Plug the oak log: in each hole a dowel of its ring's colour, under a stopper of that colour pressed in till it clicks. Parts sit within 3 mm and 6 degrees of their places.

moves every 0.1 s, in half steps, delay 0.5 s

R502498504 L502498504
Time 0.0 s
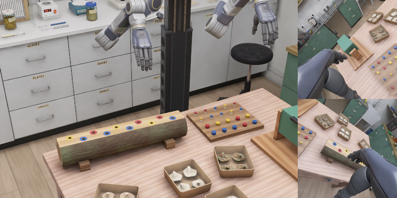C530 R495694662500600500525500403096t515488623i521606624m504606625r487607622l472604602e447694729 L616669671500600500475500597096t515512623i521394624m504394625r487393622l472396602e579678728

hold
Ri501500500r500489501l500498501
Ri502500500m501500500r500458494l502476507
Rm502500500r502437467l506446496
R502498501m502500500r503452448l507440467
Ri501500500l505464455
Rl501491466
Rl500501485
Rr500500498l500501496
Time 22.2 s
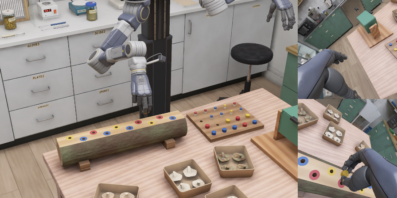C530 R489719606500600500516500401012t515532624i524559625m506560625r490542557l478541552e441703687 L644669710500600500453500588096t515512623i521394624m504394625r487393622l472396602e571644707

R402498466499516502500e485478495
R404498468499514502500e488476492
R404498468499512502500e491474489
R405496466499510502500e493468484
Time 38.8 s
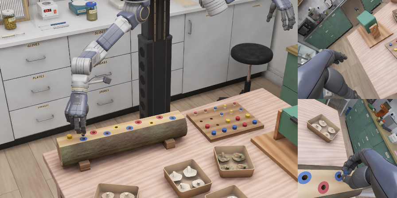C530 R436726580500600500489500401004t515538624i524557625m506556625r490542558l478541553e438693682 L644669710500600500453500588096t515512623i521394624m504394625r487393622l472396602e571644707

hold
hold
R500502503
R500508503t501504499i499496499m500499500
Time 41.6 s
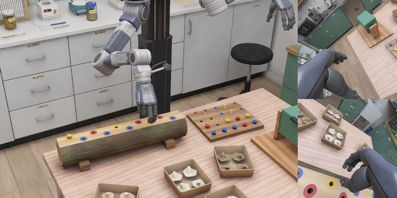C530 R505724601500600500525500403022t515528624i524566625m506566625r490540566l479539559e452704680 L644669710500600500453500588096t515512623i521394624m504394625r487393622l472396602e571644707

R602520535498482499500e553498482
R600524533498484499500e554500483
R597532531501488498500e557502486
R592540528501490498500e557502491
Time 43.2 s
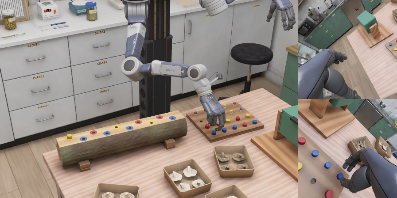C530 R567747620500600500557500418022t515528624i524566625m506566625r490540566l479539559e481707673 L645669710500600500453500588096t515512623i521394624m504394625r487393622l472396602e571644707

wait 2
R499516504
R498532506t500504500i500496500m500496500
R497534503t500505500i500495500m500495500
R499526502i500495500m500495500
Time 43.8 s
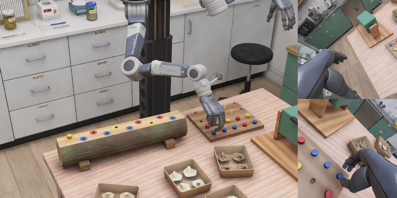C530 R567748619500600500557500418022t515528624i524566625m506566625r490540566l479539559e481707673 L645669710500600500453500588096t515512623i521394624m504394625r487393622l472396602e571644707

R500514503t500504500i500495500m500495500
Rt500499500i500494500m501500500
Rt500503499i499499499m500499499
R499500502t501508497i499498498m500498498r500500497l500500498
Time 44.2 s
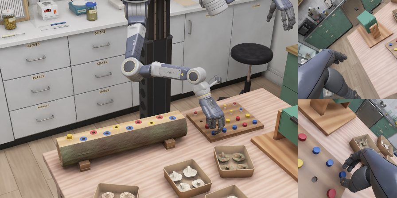C530 R567753620500600500557500418016t515531624i524562625m506562625r490540566l479539559e480709675 L645669710500600500453500588096t515512623i521394624m504394625r487393622l472396602e571644707

Rt501506498i499500499m500498499
R499496502i500498500r500500497l501500497
R499484502r500500497
R499468502l500501498e499484486
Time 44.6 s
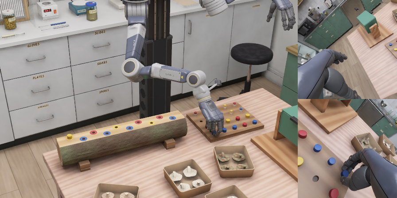C530 R567755620500600500557500418013t515531625i524559626m506560625r490540566l479539559e481710676 L645669710500600500453500588096t515512623i521394624m504394625r487393622l472396602e571644707

R497446503
R492426501i499497499r500501499l500501498
R471416494500502500500
R448418487500504500500
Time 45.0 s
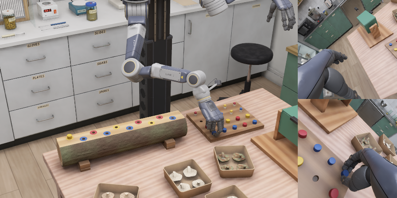C530 R567754620500600500557500418012t516533624i524560626m506561625r490540562l479539556e481710676 L645669710500600500453500588096t515512623i521394624m504394625r487393622l472396602e571644707

R428430480500506500500t500505499m500497499r500501499e458478488
R415444477502508501500t500506499
R407458473502512501500i499497499r500501498l500500499
R406466472500514500500t500507498
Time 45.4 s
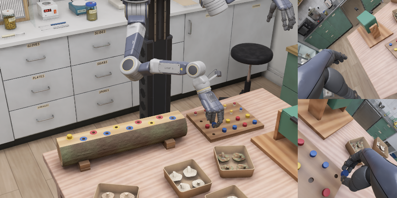C530 R564739619500600500556500417012t515533624i524560626m506560625r490540561l479541554e478705672 L645669710500600500453500588096t515512623i521394624m504394625r487393622l472396602e571644707

R403472472500516500500e453494512
R402476473500520500500i500496499r499501499e453492512
R402480473499520502500
R400484472500520503500
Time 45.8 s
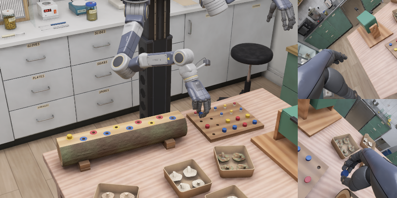C530 R546726613500600500550500414012t515533624i524560626m507560625r490541559l479541554e468702672 L644669710500600500453500588096t515512623i521394624m504394625r487393622l472396602e571644708

R401486471500522500500
R401490471500522500500e466494515
R400492472500522500500e467492514
R400492472499522502500e471492512
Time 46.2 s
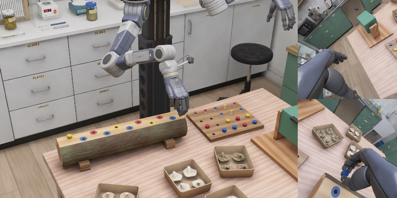C530 R524721607500600500538500407012t515533624i524560626m507560625r490542558l478541553e457702675 L644669710500600500453500588096t515512623i521394624m504394625r487393622l472396602e571644707

R400492472499522502500e474492512
R398492471500522500500e477488509
R400494472500520500500e478488507
R400496472499518502500e479488506
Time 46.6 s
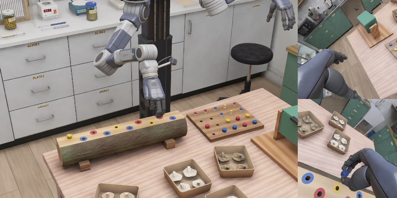C530 R501719600501600500522500402012t515533624i524560626m507560625r490543558l478541553e449701679 L644669710500600500453500588096t515512623i521394624m504394625r487393622l472396602e571644707

R400498472499518502500e482484503
R400498472500516500500e483482501
R402498473500512500500e484478497
R403496472499510502500t501506499r500500499l500501499
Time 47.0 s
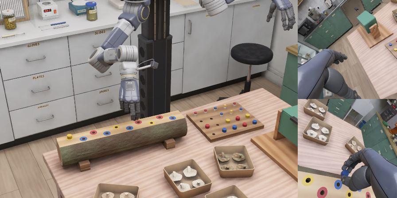C530 R479718593500600500505500400012t515533624i524560626m507560625r490543558l478541553e443699682 L644669710500600500453500588096t515512623i521394624m504394625r487393622l472396602e571644707

R409496474499508502500
R420498479
R439496485499502502500
R461498490
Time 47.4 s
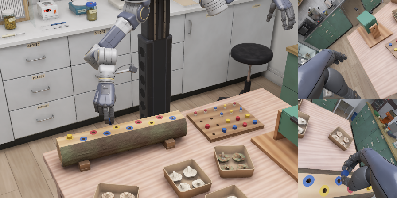C530 R456718586500600500494500400012t515533624i524560626m507560625r490543558l478541553e439695683 L644669710500600500453500588096t515512623i521394624m504394625r487393622l472396602e571644707

R481500497
hold
R502500504
hold
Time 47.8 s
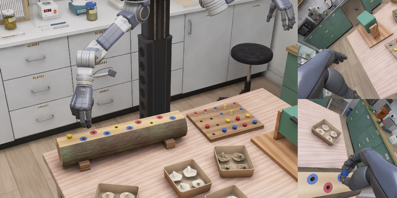C530 R438718581500600500490500401012t515533624i524560626m507560625r490542557l478542552e437690681 L644669710500600500453500588096t515512623i521394624m504394625r487393622l472396602e571644707

hold
hold
hold
hold
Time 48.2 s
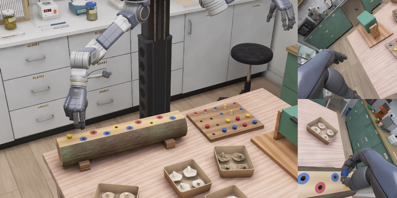C530 R436718580500600500490500401012t515533624i524560626m507560625r490542557l478542552e437690681 L644669710500600500453500588096t515512623i521394624m504394625r487393622l472396602e571644707

hold
R505498504
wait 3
R499516504
R499534504
R499538504
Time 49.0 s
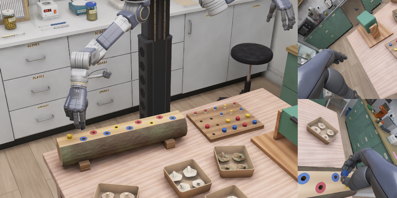C530 R436719580500600500490500401012t515533624i524560626m507560625r490542557l478542552e437690681 L644669710500600500453500588096t515512623i521394624m504394625r487393622l472396602e571644707

R500532503
R503528503e500506503
R502522501
R499516504
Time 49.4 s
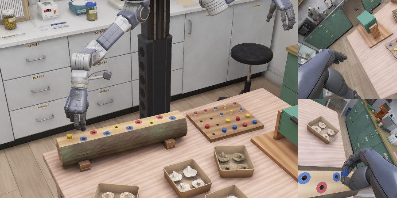C530 R436723580500600500490500401012t515533624i524560626m507560625r490542557l478542552e438692681 L644669710500600500453500588096t515512623i521394624m504394625r487393622l472396602e571644707

R502512504
R500506503
hold
hold
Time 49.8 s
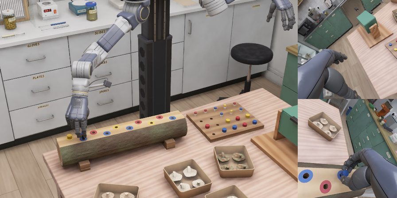C530 R436730580500600500490500401012t515533624i524560626m507560625r490542557l478542552e438694682 L644669710500600500453500588096t515512623i521394624m504394625r487393622l472396602e571644707

Rt501505499i499497499
R502496504t500502500i500499500m500499500
R502494504t500499500i500501500m500501500
R500490503t500498500i500502500m500502500
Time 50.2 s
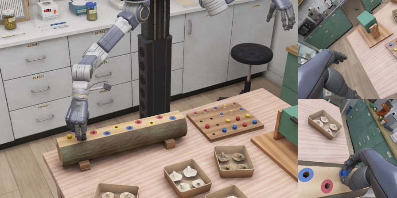C530 R436732580500600500490500401012t515533624i524560626m507560625r490542557l478542552e438695683 L644669710500600500453500588096t515512623i521394624m504394625r487393622l472396602e571644707

R502484501t500497500i500503500m500503500
R501482498t500496500i500504500m500504500
R501482493t500497500i500505500r500500502l500500501
R499484486i500503500r500500504
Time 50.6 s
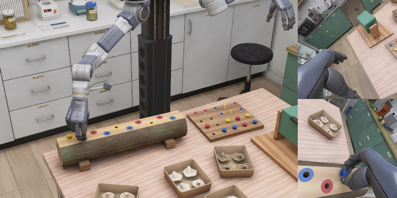C530 R436731580500600500490500401013t515532625i524560626m507561625r490542557l478542552e438695683 L644669710500600500453500588096t515512623i521394624m504394625r487393622l472396602e571644707

R500492482l501497504
R500502482r500500504l500499503
R501508490r500498504
R501512498r500498504l501499503
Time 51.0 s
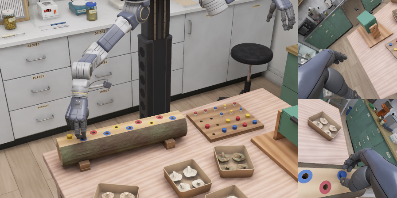C530 R436728579500600500490500401022t515528625i524565626m507565625r490542558l478542552e438693681 L644669710500600500453500588096t515512623i521394624m504394625r487393622l472396602e571644707

R500518503
R499526504t500501500l501499503
R499534504
R499540502
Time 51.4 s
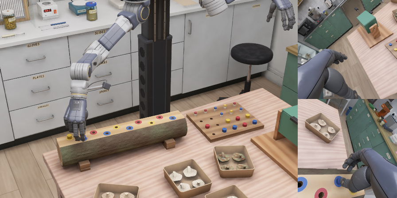C530 R436728575500600500490500401023t515527625i524566626m507565625r490542563l478540556e440690678 L644669710500600500453500588096t515512623i521394624m504394625r487393622l472396602e571644707

R499540502t500501500
hold
hold
hold
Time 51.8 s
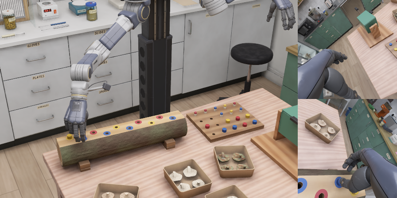C530 R436729575499600499490499401023t515527624i524566626m507565625r490540566l479539559e441690677 L645669711500600500453500588096t515512623i521394624m504394625r487393622l472396602e571644707

R495520503t502502500
R498498506t502504500i499496499m500496500
R514478515
R538462530t501500500i500498500m500499500
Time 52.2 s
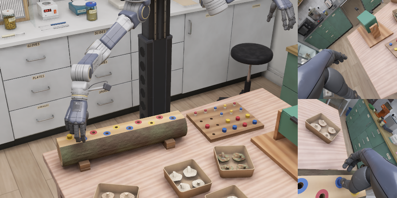C530 R436729575499600500490500401023t514527624i524566626m507565625r490540566l479539559e442690677 L645669711500600500453500588096t515512623i521394624m504394625r487393622l472396602e571644707

R562464551497496500500t500504499i500497499m500499499r500500499l500500499e485524529
R580478566498492499500t500501500i500499500m500499500r500500501l500500501e488534535
R586492569500488500500t500501500m500498500r501500500l500501500e498540533
R587498564500486500500t500504499i500498500m499497499r500500497l501501498e503536527
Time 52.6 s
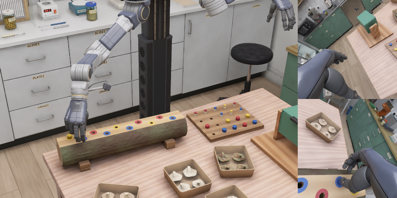C530 R437728575500600501490501401017t515530624i523563625m507563625r490540566l479539559e440691678 L644669709500600501453499588096t515512623i521394624m504394625r487393622l472396602e571644707

R587500561501484498500t500500501i500500501m500501500r500500501l501500500
R586502563503482500500t500501500i500499500m500499500r500500501
R587500564503480500500t500498501i500501500m500502501
R589500566501480498500e511522515
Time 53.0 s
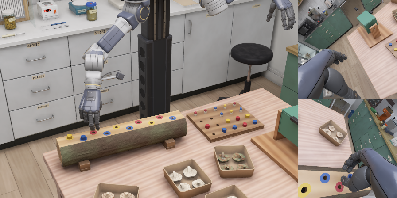C530 R453723588500600499495499400015t515532624i524562625m507561625r490540566l478539560e438699686 L644669711500600500453500588096t515512623i521394624m504394625r487393622l472396602e571644707

R589500566500478500500e510520513
R587502564500476500500e513520509
R586504563501476498500e516518506
R586506563503476500500e519516503
